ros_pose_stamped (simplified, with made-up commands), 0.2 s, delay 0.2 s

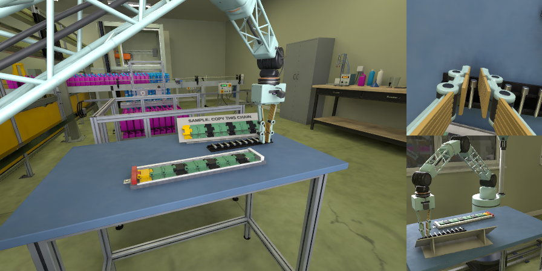R 557 -827 36, 0 0 -100, -1 100 0, 16. Camera -152 -304 324, 91 -29 -31, -31 -95 -3
pose: {position: {x: 0.5575, y: -0.8269, z: 0.0364}, orientation: {x: 0.004, y: -1.000, z: 0.002, w: 0.001}}
gripper: {position: 0.0164}

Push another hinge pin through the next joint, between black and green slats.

gripper: {position: 0.0004}
